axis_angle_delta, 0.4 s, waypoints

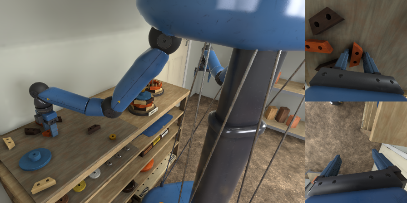R 636 -260 100, 0 0 -100, 46 89 0, 94. L 227 712 25, 0 0 -100, -70 -71 0, 45. Base. Camera -540 391 613, 85 -20 -49, -20 -98 5

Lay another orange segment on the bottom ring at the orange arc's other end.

right position: 0.0 0.0 0.0; rotation: -0.13 0.14 0.98 0.7
left position: 0.0 0.0 0.0; rotation: 0.29 -0.09 -0.95 0.5; gripper: 0.5
base: 0.0 0.0 0.0
